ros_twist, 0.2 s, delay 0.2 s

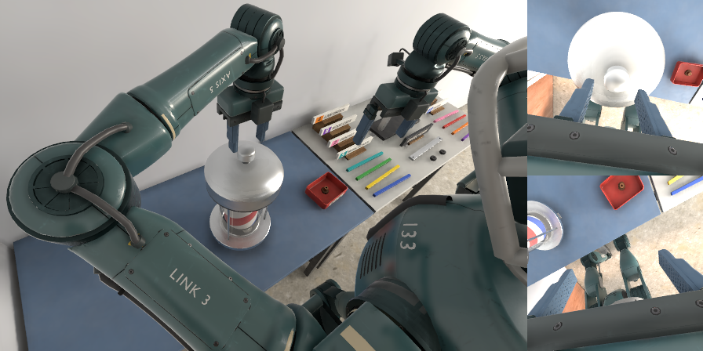R 312 -185 403, 1 0 -100, -27 -96 0, 110. L 441 89 399, 1 0 -100, 2 -100 0, 56. Base. Camera 122 315 766, 47 -43 -77, -56 -82 11

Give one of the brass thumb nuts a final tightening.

right_twist: {linear: {x: 0.000, y: 0.000, z: 0.000}, angular: {x: 0.00, y: 0.00, z: 0.00}}
right_gripper: {position: 0.110}
left_twist: {linear: {x: -0.118, y: 0.177, z: 0.018}, angular: {x: 0.00, y: -0.01, z: 0.27}}
left_gripper: {position: 0.105}
cmd_vel: {linear: {x: 0.000, y: 0.000}, angular: {z: 0.00}}
